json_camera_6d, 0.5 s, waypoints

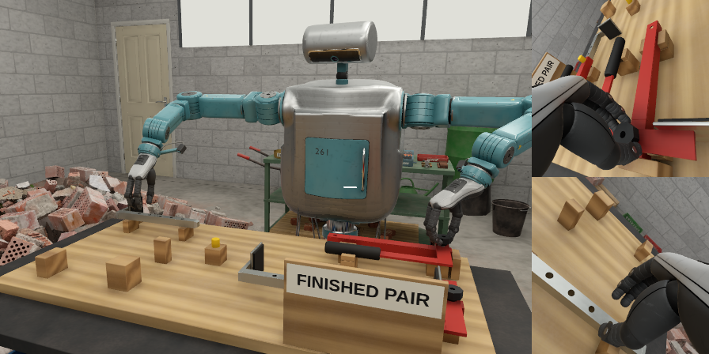R -352 72 1181, 0 98 22, -34 20 -92, 36, tips 15 22 124, 21 72 125, 4 73 125. L 401 136 930, 0 98 22, 94 -7 33, 25, tips 17 -26 124, 22 -66 125, 4 -66 125. Base. Camera 1222, 0 -98 -22
{"right": {"position": [-0.352, 0.072, 1.181], "rotation": [0.941, 0.077, -0.331, -0.340, 0.202, -0.919], "gripper": 0.036, "thumb": [0.015, 0.022, 0.124], "index": [0.021, 0.072, 0.125], "middle": [0.004, 0.073, 0.125]}, "left": {"position": [0.401, 0.136, 0.930], "rotation": [-0.335, -0.203, 0.920, 0.942, -0.074, 0.327], "gripper": 0.025, "thumb": [0.017, -0.026, 0.124], "index": [0.022, -0.066, 0.125], "middle": [0.004, -0.066, 0.125]}, "base": [0.000, 0.000, 0.000]}

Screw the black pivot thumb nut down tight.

{"right": {"position": [-0.352, 0.073, 1.180], "rotation": [0.941, 0.077, -0.331, -0.339, 0.201, -0.919], "gripper": 0.036, "thumb": [0.015, 0.022, 0.124], "index": [0.022, 0.072, 0.125], "middle": [0.004, 0.073, 0.126]}, "left": {"position": [0.401, 0.136, 0.928], "rotation": [0.581, -0.172, 0.795, 0.814, 0.129, -0.567], "gripper": 0.010, "thumb": [0.014, -0.037, 0.122], "index": [0.021, -0.059, 0.123], "middle": [0.004, -0.062, 0.124]}, "base": [0.000, 0.000, 0.000]}
